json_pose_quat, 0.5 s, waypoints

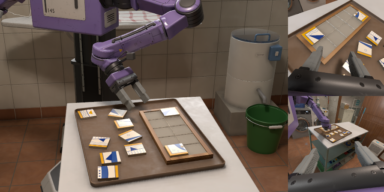R 321 -207 305, 22 95 -23, 93 -13 34, 94. L 370 428 67, 23 73 -65, 96 -29 0, 67. Camera 1464 895 643, -84 -34 -42, -38 93 1
{"right": {"position": [0.321, -0.207, 0.305], "rotation": [0.295, -0.515, -0.590, -0.548], "gripper": 0.094}, "left": {"position": [0.370, 0.428, 0.067], "rotation": [0.248, -0.730, -0.540, -0.338], "gripper": 0.067}}

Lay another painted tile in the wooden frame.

{"left": {"position": [0.373, 0.355, 0.054], "rotation": [0.295, -0.606, -0.692, -0.258]}}
